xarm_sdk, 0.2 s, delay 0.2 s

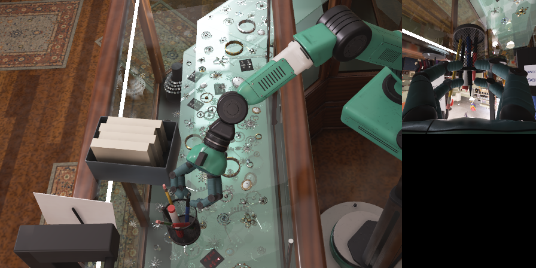R 197 752 98, -13 78 -61, -98 -19 -3, 18, tips 18 -17 130, 18 17 131, -18 17 130, -18 -17 130. Camera -289 1034 1139, 47 -34 -81, -69 -72 -10
arm.set_servo_cartesian([196.8, 752.2, 98.5, -177.1, 52.0, -76.5])
arm.set_gripper_position(122)
arm.move_thumb(18.4, -17.0, 130.3)
arm.move_index(18.4, 17.1, 130.9)
arm.move_middle(-18.4, 17.3, 130.4)
arm.move_ring(-18.4, -17.5, 130.3)

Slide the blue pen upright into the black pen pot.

arm.set_servo_cartesian([197.1, 747.8, 124.7, -177.1, 52.0, -76.4])
arm.set_gripper_position(123)
arm.move_index(18.4, 17.3, 130.8)
arm.move_middle(-18.4, 17.0, 130.4)
arm.move_ring(-18.4, -18.2, 130.2)
